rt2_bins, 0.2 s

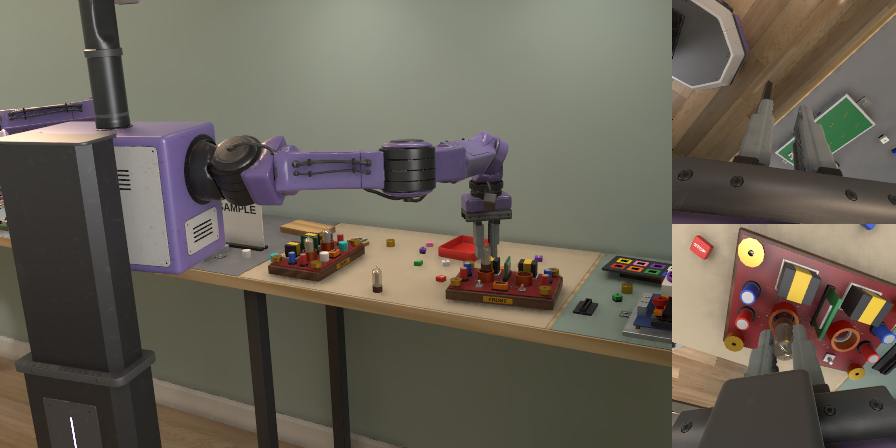R 435 -608 94, 0 0 -100, 43 -90 0, 19. L 390 290 184, -1 -1 -100, 92 38 -1, 23. Base. Camera -1060 -872 600, 89 36 -28, 36 -93 -5

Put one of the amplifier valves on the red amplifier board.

0 129 128 125 128 128 128 255 128 128 128 128 128 128 191 128 128 128
